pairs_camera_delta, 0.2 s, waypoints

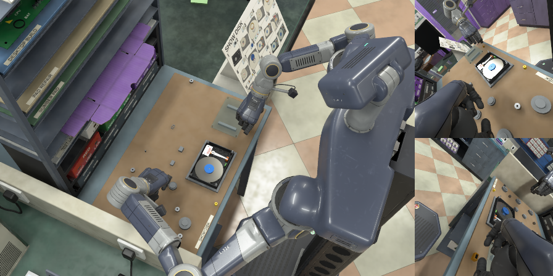R 151 -40 1666, -6 47 88, -48 76 -44, 12, tips 17 28 106, 18 66 108, 6 44 74, -11 40 66, -22 39 59. L -148 173 1469, -2 48 87, -58 71 -41, 10, tips 17 -29 106, 18 -65 107, 6 -43 74, -10 -40 66, -21 -39 60. Base. Camera 2359, 3 -48 -88

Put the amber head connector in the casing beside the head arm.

R: position x=-1 y=+2 z=+7 rotation rx=+0.1 ry=+0.2 rz=-0.2 grip=-1 thumb thumb_x=+0 thumb_y=+0 thumb_z=+0 index index_x=+0 index_y=+0 index_z=+0 middle middle_x=+0 middle_y=+0 middle_z=+0 ring ring_x=+1 ring_y=+0 ring_z=+0 little little_x=+0 little_y=+0 little_z=+1 | L: position x=-1 y=+0 z=+1 rotation rx=-0.1 ry=+0.0 rz=-0.1 thumb thumb_x=+0 thumb_y=+0 thumb_z=+0 index index_x=+0 index_y=+0 index_z=+0 middle middle_x=+0 middle_y=+0 middle_z=+0 ring ring_x=+0 ring_y=+0 ring_z=+0 little little_x=+1 little_y=+0 little_z=-1 | base forward=+0 left=+0 turn_left=+0.0
